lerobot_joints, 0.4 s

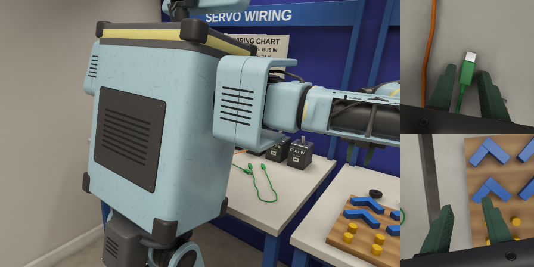R joints 100 86 -91 125 79 -72 32, 394 -405 222, 30 5 -95, 14 -99 -1, 36. L joints 81 46 -104 33 73 -57 90, 517 672 22, 2 49 -87, 100 -4 0, 29. Torso joints 498. Base. Camera -494 -508 566, 73 60 -34, 64 -77 2
{"right_j1.pos": 99.5, "right_j2.pos": 86.4, "right_j3.pos": -90.8, "right_j4.pos": 124.8, "right_j5.pos": 78.6, "right_j6.pos": -71.5, "right_j7.pos": 32.4, "right_grip.pos": 33, "left_j1.pos": 81.1, "left_j2.pos": 45.5, "left_j3.pos": -104.2, "left_j4.pos": 32.8, "left_j5.pos": 73.3, "left_j6.pos": -57.0, "left_j7.pos": 90.1, "left_grip.pos": 26, "t1.pos": 497.5, "forward.pos": 0.0, "left.pos": 0.0, "turn_left.pos": 0.0}

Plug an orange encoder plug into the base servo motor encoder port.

{"right_j1.pos": 99.5, "right_j2.pos": 86.4, "right_j3.pos": -90.8, "right_j4.pos": 124.8, "right_j5.pos": 78.6, "right_j6.pos": -71.5, "right_j7.pos": 32.4, "right_grip.pos": 33, "left_j1.pos": 85.7, "left_j2.pos": 50.7, "left_j3.pos": -104.9, "left_j4.pos": 44.4, "left_j5.pos": 69.5, "left_j6.pos": -61.7, "left_j7.pos": 95.3, "left_grip.pos": 31, "t1.pos": 497.6, "forward.pos": 0.0, "left.pos": 0.0, "turn_left.pos": 0.0}
